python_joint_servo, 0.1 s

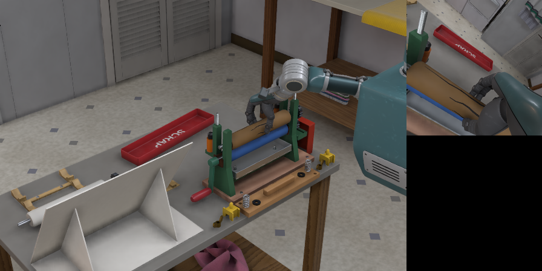R joints 42 41 -49 101 30 -74 47, 599 -162 177, 0 0 -100, 100 -3 0, 37, tips 15 21 124, 24 73 125, 6 73 125, -10 41 57, -21 40 52. Torso joints 795. Base. Camera -478 1069 1116, 63 -58 -51, -68 -73 -1
arm.servo_j([0.738, 0.718, -0.852, 1.757, 0.532, -1.295, 0.817])
arm.gripper.move(0.037)
arm.move_thumb(0.015, 0.021, 0.124)
arm.move_index(0.024, 0.073, 0.125)
arm.move_middle(0.006, 0.073, 0.125)
arm.move_ring(-0.010, 0.041, 0.057)
arm.move_little(-0.021, 0.040, 0.052)
torso.move(0.795)
base.move(0.000, 0.000, 0.000)

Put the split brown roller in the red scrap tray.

arm.servo_j([0.790, 0.726, -0.824, 1.805, 0.577, -1.374, 0.808])
arm.gripper.move(0.022)
arm.move_thumb(0.019, 0.058, 0.110)
arm.move_index(0.022, 0.053, 0.120)
arm.move_middle(0.006, 0.051, 0.118)
arm.move_ring(-0.011, 0.042, 0.056)
arm.move_little(-0.021, 0.041, 0.052)
